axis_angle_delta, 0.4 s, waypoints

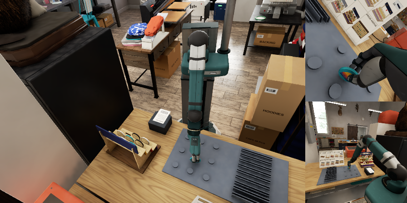R 681 35 943, 3 0 -100, 100 3 3, 11, tips 15 34 124, 24 60 125, 7 60 125. Base. Camera 1194 41 1845, -69 -26 -68, -23 96 -13

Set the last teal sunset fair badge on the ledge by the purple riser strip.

position: 0.0 0.0 0.0; rotation: 0.42 0.82 0.38 0.1; gripper: 0.6; thumb: 0.0 0.5 0.0; index: 0.0 -0.5 0.0; middle: 0.0 -0.4 0.0
base: 0.0 0.0 0.0
